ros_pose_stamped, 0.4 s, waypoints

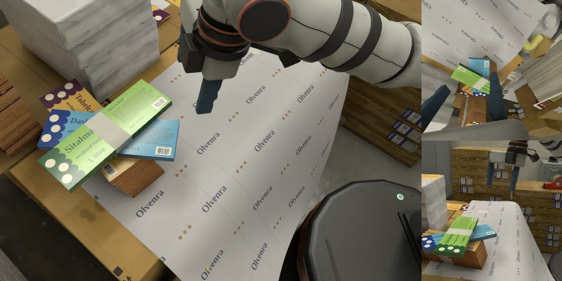R 530 -172 754, 15 4 -99, -20 98 1, 96. Camera 569 122 1137, -10 -51 -85, -99 10 5
pose: {position: {x: 0.5302, y: -0.1719, z: 0.7543}, orientation: {x: -0.101, y: 0.992, z: 0.011, w: 0.077}}
gripper: {position: 0.0960}

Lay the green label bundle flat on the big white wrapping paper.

pose: {position: {x: 0.5795, y: -0.2196, z: 0.7695}, orientation: {x: -0.275, y: 0.935, z: 0.064, w: 0.213}}
